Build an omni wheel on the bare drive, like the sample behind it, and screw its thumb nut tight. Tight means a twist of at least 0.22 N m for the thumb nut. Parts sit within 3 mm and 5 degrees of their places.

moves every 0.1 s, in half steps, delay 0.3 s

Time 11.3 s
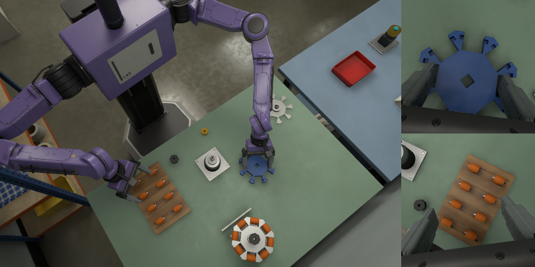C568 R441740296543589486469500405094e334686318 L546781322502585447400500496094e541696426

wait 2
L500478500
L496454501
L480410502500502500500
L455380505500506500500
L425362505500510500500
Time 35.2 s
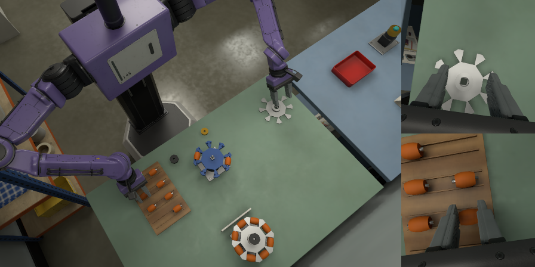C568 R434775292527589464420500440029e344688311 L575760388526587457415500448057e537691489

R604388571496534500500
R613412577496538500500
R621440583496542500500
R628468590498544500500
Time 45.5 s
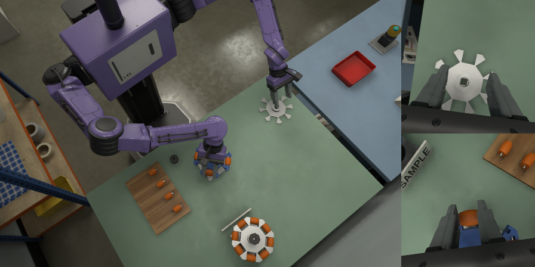C568 R497756309490585449402500519029e425681321 L575760388526587457415500448057e537692489

R500516500
R500514500
R500512500500500500510
R500508500500500500506
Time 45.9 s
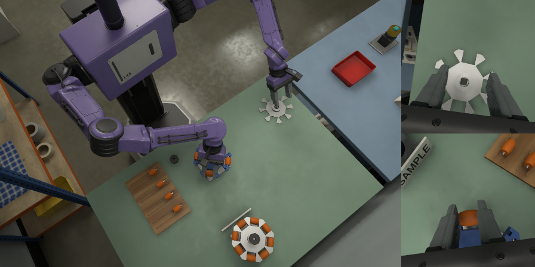C568 R497759309491585449401500517029e425682320 L575760388526587457415500448057e537692489

hold
hold
hold
hold
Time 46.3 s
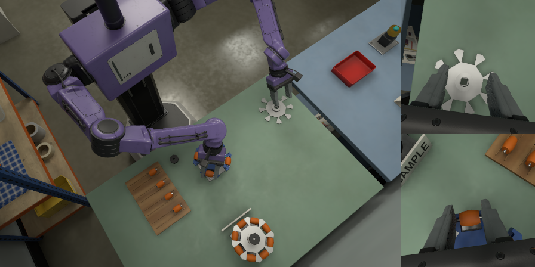C568 R497761309491585449401500517035e426683320 L575760388526587457415500448057e537692489

R498482500
R496466500502498500500
R482460502502492500500
R459466503504484500500
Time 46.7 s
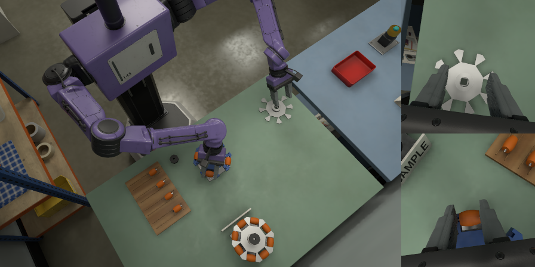C568 R497761309491585449401500517035e426684320 L575760388526587457415500448057e537692489

R420480508506468501500
R388490508508454501500
R361498513510444501500
R349502516512440503500
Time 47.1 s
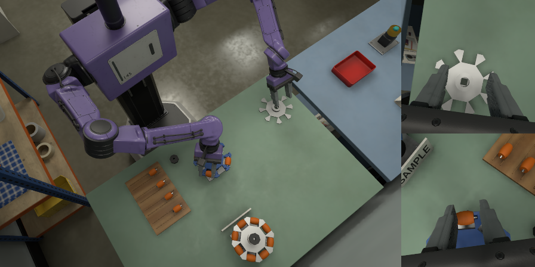C568 R494756309494586449401500512035e422680318 L575760388526587457415500448057e537692489

R346516519512438503500
R348534520512438503500
R352560520512442503500
R362578521510446503500
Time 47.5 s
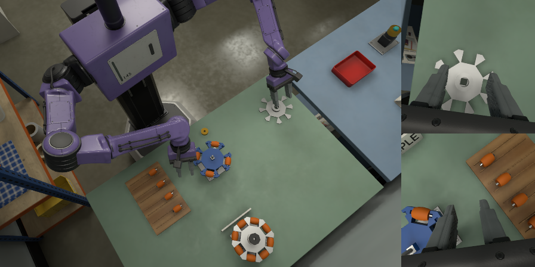C568 R473755311508588454402499482035e400675308 L575760388526587457415500448057e537692489

R387578520508454503500
R413566517508464503500
R448542514
hold
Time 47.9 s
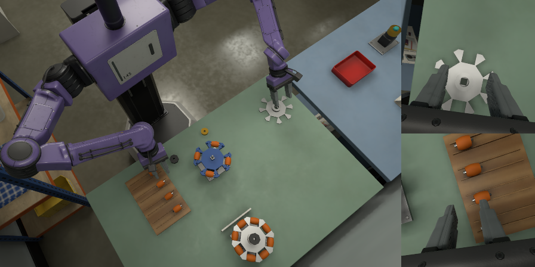C568 R449764313520591463413499451035e371678304 L575760388526587457415500448057e537692489

R490508503500496500500
R496502500500498500500
hold
hold
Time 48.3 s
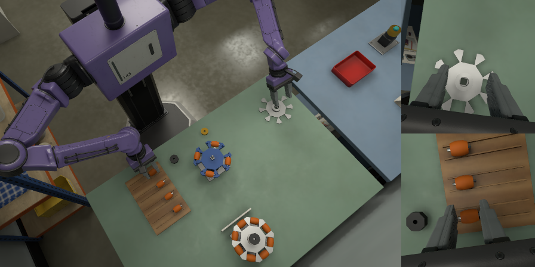C568 R441771315523592468419500441035e358683306 L575760388526586457415500448057e537692489

hold
R502502502
R504506502
R503516504502498500500
R502528502
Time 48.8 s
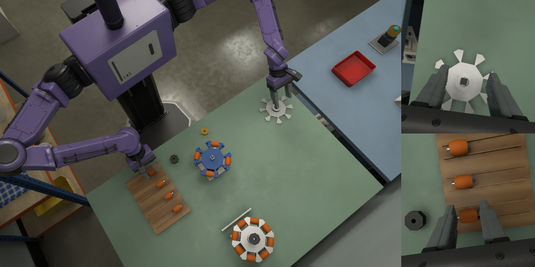C568 R440771315524592468420500440035e357683306 L575760388526587457415500448057e537692489

R502532502
R500530502
hold
R500510500
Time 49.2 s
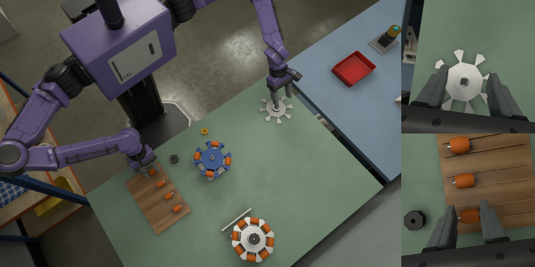C568 R441773315524592469420500440035e358684306 L575760388526587457415500448057e537692489

hold
R500502500500500500483
hold
hold
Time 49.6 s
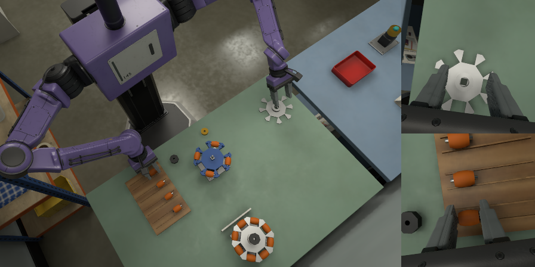C568 R441777316524592469420500440035e360685305 L575760388526587457415500448057e537692489

hold
hold
hold
R520482504500490500500
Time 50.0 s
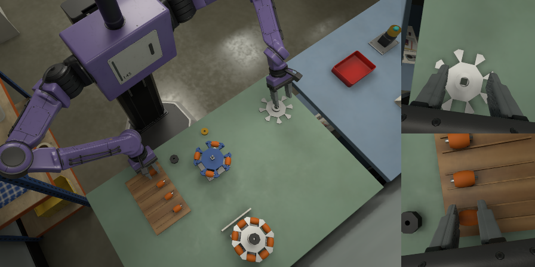C568 R441777316524592469420500439029e360685305 L575760388526587457415500448057e537692489

R543460511500476498500
R576426518499458496500
R600402526499444494500
R615386530499436492500
R623380533499430492500
R629384536499426490500
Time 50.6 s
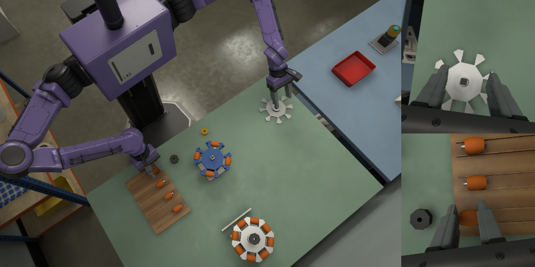C568 R447772317528592472427501432029e362683305 L575760388526587457415500448057e537692489

R636396539499422490500
R646424542499416488500
R654450545499410488500
R657476548499408488500
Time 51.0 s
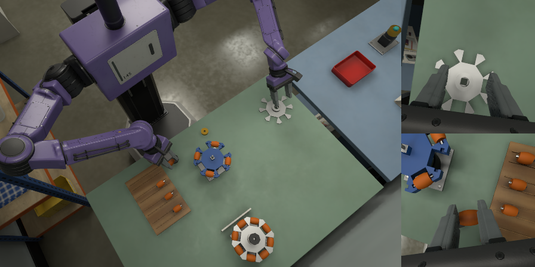C568 R465754322539591483457502410029e370674305 L575760388526587457415500448057e537692489

R657490548500408486500
R651500547500410486500
R640512542499416488500
R607538533499436490500
